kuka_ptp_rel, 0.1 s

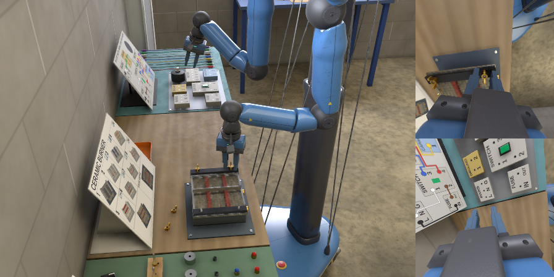R joints 55 -8 134 0 -109 62, 272 -487 1051, 18 -24 -95, -87 41 -27, 29. L joints -16 -13 117 0 -104 -109, 341 139 923, 0 0 -100, -82 57 0, 26. Torso joints 804. Base. Camera 826 1230 1841, -29 -78 -56, -93 36 -2

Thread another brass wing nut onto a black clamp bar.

L: PTP_REL {A1 0.23, A2 0.54, A3 0.98, A4 0.00, A5 -1.54, A6 -0.25}
L: GRIP(30.5)
